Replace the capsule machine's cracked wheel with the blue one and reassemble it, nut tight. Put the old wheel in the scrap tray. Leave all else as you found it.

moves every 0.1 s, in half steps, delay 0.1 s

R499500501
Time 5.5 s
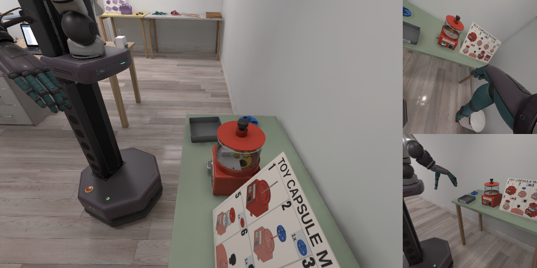C538 R403561363500600500591500459096t515488623i521606624m504606625r487607622l472604602e380454439

R499494501
R499482501e500484500
R500472500e500472500
R500472500e500468497
R500484503
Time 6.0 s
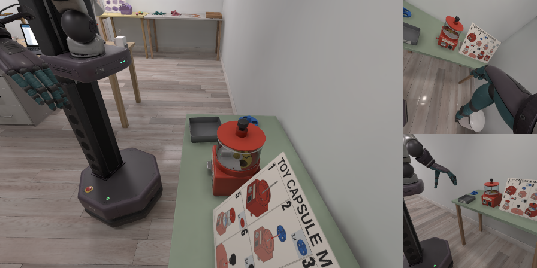C538 R403558363500600500591500459096t515488623i521606624m504606625r487607622l472604602e380450439

R500494503
hold
hold
hold
B504496501
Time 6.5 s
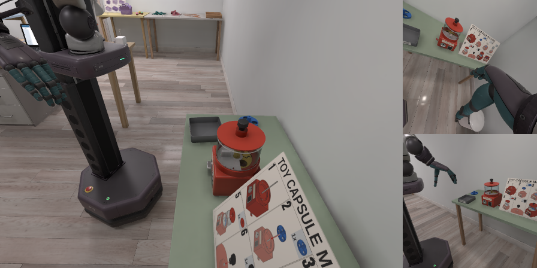C538 R403557363500600500591500459096t515488623i521606624m504606625r487607622l472604602e380450439

B509489504
B516482507
B522475509
B528469511
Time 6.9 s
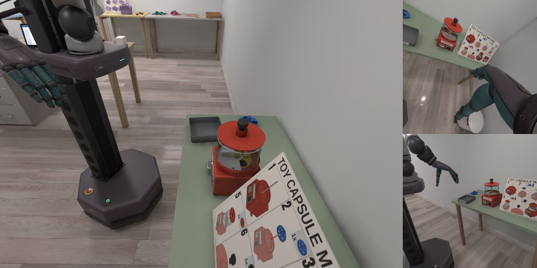C538 R407557357500600500592500460096t515488623i521606624m504606625r487607622l472604602e383450430

B533464513
B537459515
B540455517
B543452518
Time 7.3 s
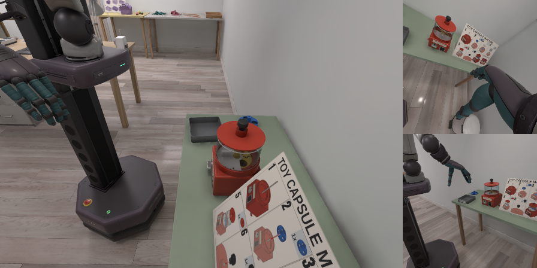C538 R418557338500600500593500464096t515488623i521606624m504606625r487607622l472604602e392450409

B545450518
B547449519
B547449519
B546449519
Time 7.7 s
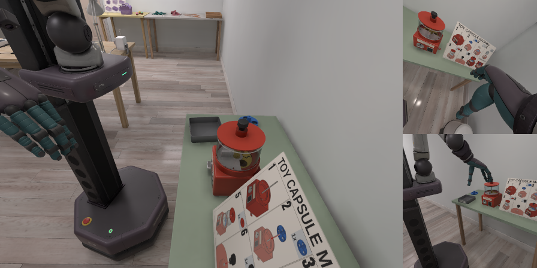C538 R435557313500600500595500469096t515488623i521606624m504606625r487607622l472604602e405450382

B544451518
B542453517
B539457516
B535461515
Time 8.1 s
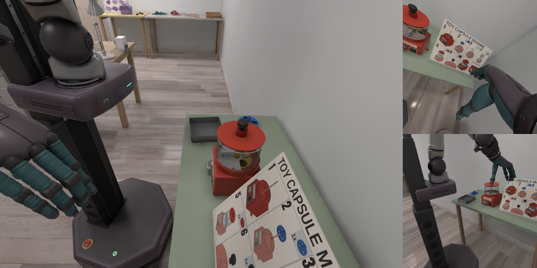C538 R452557289500600500597500474096t515488623i521606624m504606625r487607622l472604602e418450358

B530466513
B525472510
B519479508
B513485505
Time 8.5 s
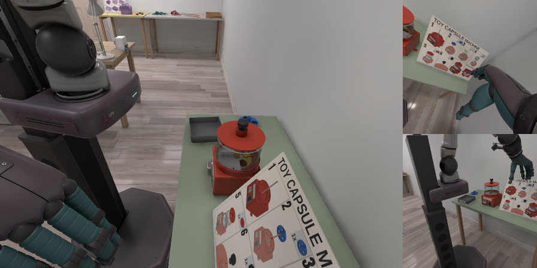C538 R464557275500600500597500478096t515488623i521606624m504606625r487607622l472604602e427449344

B507492503
hold
hold
hold
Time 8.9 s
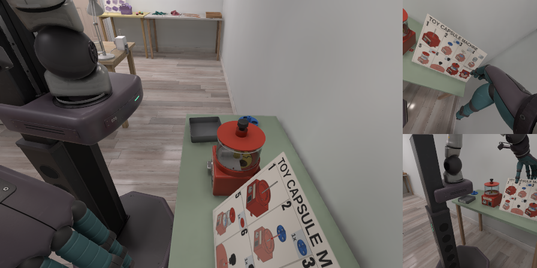C538 R467557272500600500598500478096t515488623i521606624m504606625r487607622l472604602e429449342

hold
hold
hold
Ri501500500r500492501l500499501
